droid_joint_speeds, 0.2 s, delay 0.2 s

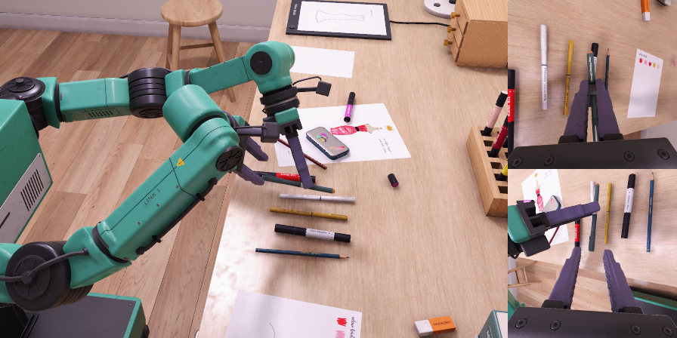R joints 93 9 -47 53 -106 90 48, 569 57 155, 33 49 -81, -5 -84 -54, 32. L joints 86 19 -36 38 -113 89 27, 651 99 96, 37 -45 -81, 15 -83 54, 9. Torso joints 466. Camera 652 -604 743, -10 74 -66, 99 13 -1

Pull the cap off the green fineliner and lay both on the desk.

[-0.09, -0.13, -0.07, -0.16, -0.06, -0.19, -0.07, 0.60, 0.00, 0.01, 0.00, 0.01, 0.00, 0.01, 0.00, 1.00, 0.000]
